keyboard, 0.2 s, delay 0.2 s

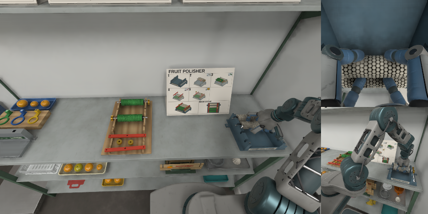R 546 654 474, -1 93 38, -73 -27 63, 60, tips 0 -40 156, 40 0 157, 0 39 156, -39 0 156. Base. Camera 719, 0 73 68, 100 0 0

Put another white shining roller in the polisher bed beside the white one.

> z4 thumb 0 -11 2 index 17 1 4 middle -1 17 4 ring -17 1 4
